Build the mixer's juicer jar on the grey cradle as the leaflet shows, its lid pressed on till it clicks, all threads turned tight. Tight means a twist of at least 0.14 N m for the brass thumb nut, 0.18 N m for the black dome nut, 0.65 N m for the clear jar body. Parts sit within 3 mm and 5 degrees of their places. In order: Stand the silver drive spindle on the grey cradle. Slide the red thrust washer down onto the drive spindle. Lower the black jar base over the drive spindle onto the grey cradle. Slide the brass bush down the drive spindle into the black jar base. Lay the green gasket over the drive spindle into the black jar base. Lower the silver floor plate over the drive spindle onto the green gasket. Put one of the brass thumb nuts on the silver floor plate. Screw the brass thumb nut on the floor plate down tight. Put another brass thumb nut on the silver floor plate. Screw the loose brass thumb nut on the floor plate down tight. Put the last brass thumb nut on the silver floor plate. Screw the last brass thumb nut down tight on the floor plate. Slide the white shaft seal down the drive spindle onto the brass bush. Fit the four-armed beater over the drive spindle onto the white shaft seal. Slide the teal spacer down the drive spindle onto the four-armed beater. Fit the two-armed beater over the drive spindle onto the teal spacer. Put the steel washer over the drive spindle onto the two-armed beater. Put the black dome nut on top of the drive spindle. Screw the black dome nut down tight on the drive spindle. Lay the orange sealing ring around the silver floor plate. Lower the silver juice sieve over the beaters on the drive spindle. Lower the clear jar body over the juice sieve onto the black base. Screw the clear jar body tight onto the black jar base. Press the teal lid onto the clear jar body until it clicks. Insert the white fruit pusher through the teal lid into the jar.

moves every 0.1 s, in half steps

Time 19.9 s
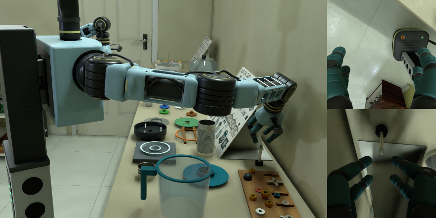C517 R585603506497590544400500493030t519477631i519523631m481523631r481477631e528546432 L434573613500600500549500413112t519566631i519434631m481434631r481566631e365551608

R497530497
R498526498
R498520498
R498514498
R498508500
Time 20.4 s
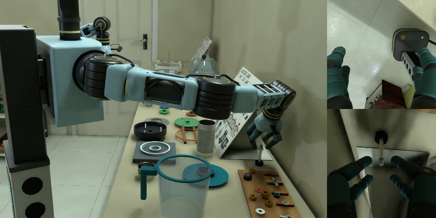C517 R585608506497590544400500492030t519477631i519523631m481523631r481477631e528548433 L434573613500600500549500413112t519566631i519434631m481434631r481566631e365551608

hold
hold
Rt500505500i500494500m500494500r500505500
hold
Rt500505500r500505500
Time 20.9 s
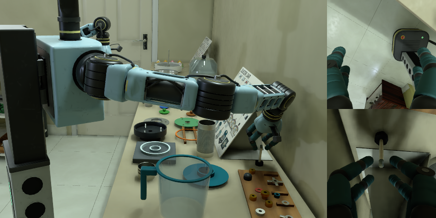C517 R585608506497590544400500492023t519481631i519519631m481519631r481480631e528549433 L434573613500600500549500413112t519566631i519434631m481434631r481566631e365551608

Rt500505500i500494500m500494500r500505500
Rt500505500i500494500m500494500r500505500
Rt500505500i500494500m500494500r500505500
Rt500505500i500494500m500494500r500505500
Rt500505500i500494500m500494500r500505500
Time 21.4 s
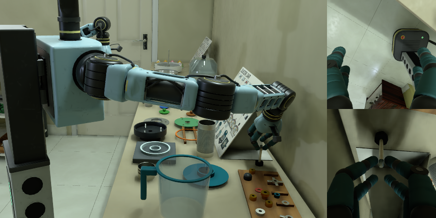C517 R585608506497590544400500492008t519488631i519512631m481512631r481486631e528549433 L434573613500600500549500413112t519566631i519434631m481434631r481566631e365551608

Rt500505500i500494500m500494500r500505500
Rt500500499i500499500m500494500r500505500
Rt500500499i500500499r500505500
Rr500505500
Rt500507498i500490496m500493496r500506497
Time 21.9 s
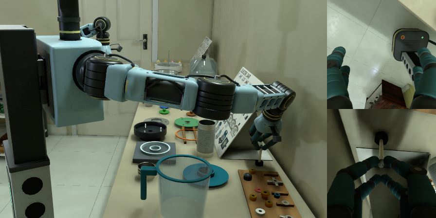C517 R585608506497590544400500492006t519489631i519511632m481506632r481492632e528549433 L434573613500600500549500413112t519566631i519434631m481434631r481566631e365551608

Rt500511496i500482493m500486492r500513493
R498498498t500514494i500477489m500480488r500518489
R498492498m500482489
R498484498m500482490
R498474498
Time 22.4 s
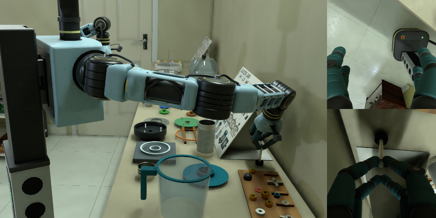C517 R585608506497590544400500492002t519490631i519509631m481504630r481493630e528548433 L434573613500600500549500413112t519566631i519434631m481434631r481566631e365551608

R498468498
R498468498
R498474500e500484500
R498482500
hold
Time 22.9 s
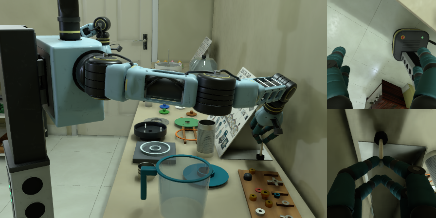C517 R585602506497589545400500493002t519490631i519509631m481504630r481493630e528546432 L434573613500600500549500413112t519566631i519434631m481434631r481566631e365551608

hold
hold
hold
R498482489
R498462479
R495434468
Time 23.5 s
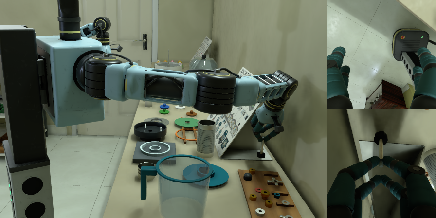C517 R585599504497590544400500493002t519490631i519509631m481504630r481493630e527544431 L434573613500600500549500413112t519566631i519434631m481434631r481566631e365551608

R486416462
R463412463500498500500
R439420471500496502500
R408438489500494502500
R383458504500492502500
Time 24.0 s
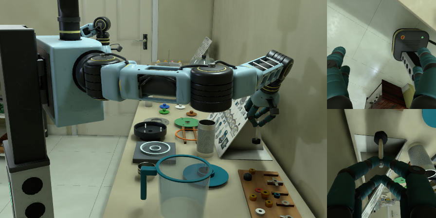C517 R577584499497590544400501491002t519490631i519509631m481504630r481493630e524539421 L434573612500600500549500413112t519566631i519434631m481434631r481566631e365551608

R365478518500492502500
R356490524500490502500
R353498528500490502500
R351500529500490502500
R351500529499490504500
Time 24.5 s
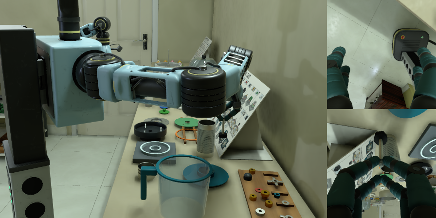C517 R546582504495590544401501486002t519490631i519509631m481504630r481493630e518539411 L434573613500600500549500413112t519566631i519434631m481434631r481566631e365551608

R351500529499490504500e492492490
R351500529499490504500
R350500531500492502500
R351500529498492502500
R352502532500490502500
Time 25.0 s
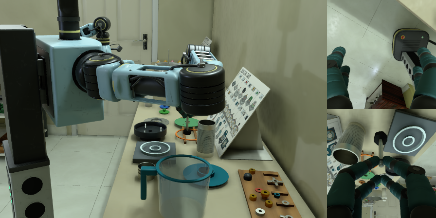C517 R517582510492590542402501480002t519491631i519509631m481504630r481493630e518538410 L434573613500600500549500413112t519566631i519434631m481434631r481566631e365551608

R359514535500490502500
R371532538500492502500e534496560
R395554541500494502500e537500567
R422568541e534512571
R449568536
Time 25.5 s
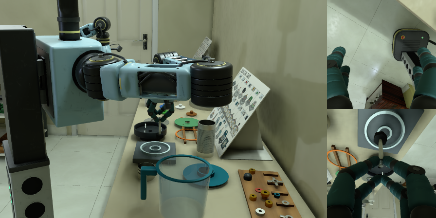C517 R495590519490591541403500476002t519491631i519509631m481504630r481493630e524537422 L434573613500600500549500413112t519566631i519434631m481434631r481566631e365551608

R469560528502498502500
R484544517
R492530510
R495516505
hold
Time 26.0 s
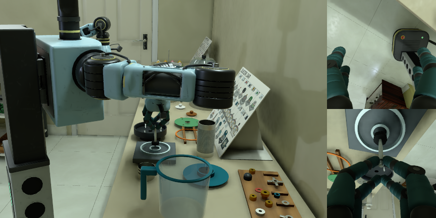C517 R493598522489590541403499476002t519491631i519509631m481504630r481493630e527541428 L434573613500600500549500413112t519566631i519434631m481434631r481566631e365551608

hold
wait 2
R500504498500500502500
R502508500499500504500
R502512500
R502516500
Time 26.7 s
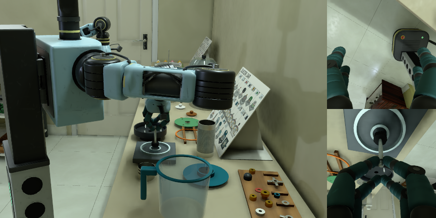C517 R493599522488590541403498476002t519491631i519509631m481504630r481493630e527542429 L434573613500600500549500413112t519566631i519434631m481434631r481566631e365551608

R500518498
R498518498
R498516498
R498514498
R498510498
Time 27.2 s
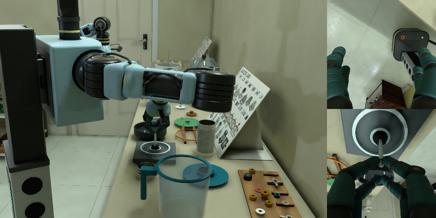C517 R493603523487590541403498476002t519491631i519509631m481504630r481493630e527544429 L434573613500600500549500413112t519566631i519434631m481434631r481566631e365551608

hold
hold
hold
R500502498t500507498i500489496m500491496r500509496
Rt500501500i500500501m500499500r500499500
Rt500498500i500502500m500502500r500498500
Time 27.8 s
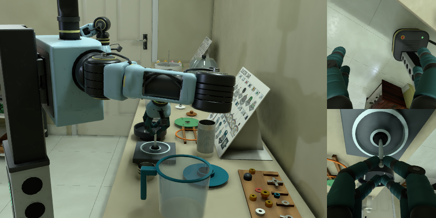C517 R493603522488590541403498476003t519490631i519509632m481504631r481493631e527544429 L434573613500600500549500413112t519566631i519434631m481434631r481566631e365551608

Rt500496500i500504500m500504500r500496500
Rt500489500i500510499m500513500r500490500
Rt500489500i500510499m500513500r500490500
Rt500494500i500507499m500511500
Rt500499500r500496500
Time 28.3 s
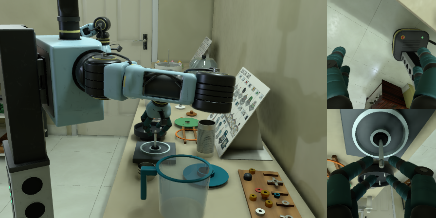C517 R493604523487590541403498476025t519479631i519520631m481517631r481482631e527544429 L434573613500600500549500413112t519566631i519434631m481434631r481566631e365551608

hold
Rr500499500
hold
Ri500499500
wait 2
R498488498
R498476498
R498464498
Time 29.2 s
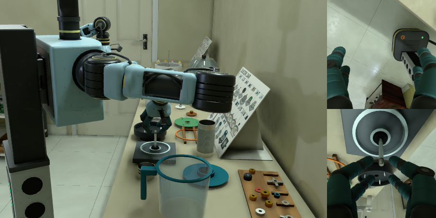C517 R493603523487590541403498476024t519480631i519520631m481520631r481480631e527543429 L434573613500600500549500413112t519566631i519434631m481434631r481566631e365551608

R498460498
R498462498
R498470498
hold
R500490498
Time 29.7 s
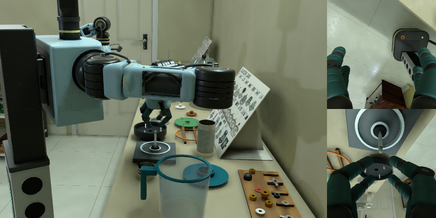C517 R493596522488590541403498476024t519480631i519520631m481520631r481480631e527541428 L434573613500600500549500413112t519566631i519434631m481434631r481566631e365551608

hold
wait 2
Ri500501500m500501500r500499500
Rt500493502i500507502m500507502r500493502
Rt500479504i500522504m500522504r500478504
Rt500464502i500535502m500535502r500464502
